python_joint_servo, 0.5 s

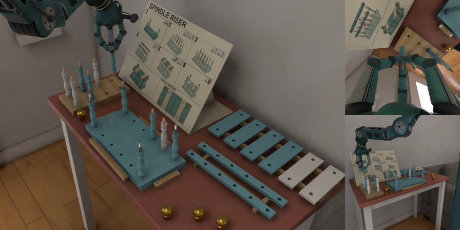R joints -32 28 67 -24 -63 -141, 540 237 162, 0 0 -100, -100 4 0, 13, tips 0 -15 151, 13 7 152, -13 7 152. Torso joints 812. Base. Camera -78 -726 763, 54 57 -62, 74 -68 1
arm.servo_j([-0.550, 0.491, 1.177, -0.413, -1.092, -2.469])
arm.gripper.move(0.013)
arm.move_thumb(0.000, -0.015, 0.151)
arm.move_index(0.013, 0.007, 0.152)
arm.move_middle(-0.013, 0.007, 0.152)
torso.move(0.812)
base.move(0.000, 0.000, 0.000)

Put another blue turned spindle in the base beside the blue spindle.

arm.servo_j([-0.359, 0.365, 1.410, -0.412, -1.210, -2.488])
arm.gripper.move(0.000)
arm.move_thumb(0.000, -0.008, 0.148)
arm.move_index(0.002, 0.002, 0.146)
arm.move_middle(-0.003, 0.002, 0.146)
